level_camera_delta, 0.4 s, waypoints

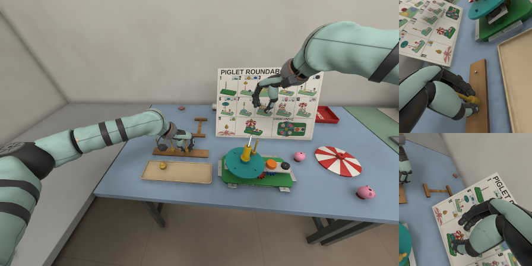R 185 247 389, -2 100 -2, -43 1 91, 26, tips 13 20 104, 20 58 105, 5 59 105. L -75 444 398, 0 100 0, -88 0 -47, 10, tips 12 -25 105, 20 -48 105, 6 -48 106. Base. Head 11 26. Camera 470, -3 67 74, 100 5 0

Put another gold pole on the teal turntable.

R500500500500500500499t500500500i500500500m500499500 L502480497500501500490t501489497i499505499m499502498 B500500500
